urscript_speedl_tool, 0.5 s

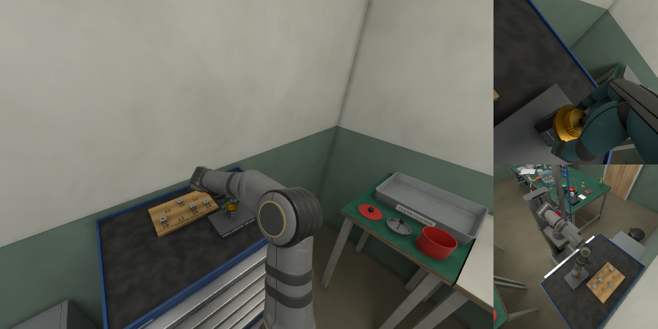R -60 524 540, 0 100 1, 73 0 69, 28, tips 12 12 104, 11 68 105, 5 36 65. Base. Camera 605, 0 53 85, 100 0 0

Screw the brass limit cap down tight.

speedl(in_tool([0.000, 0.000, 0.000, 0.00, 0.00, 0.00]), a=5)
rq_move(126)
set_thumb([0.000, -0.018, 0.000])
set_index([0.002, 0.021, 0.000])
set_middle([0.000, 0.002, -0.004])
set_base([0.000, 0.000, 0.000])
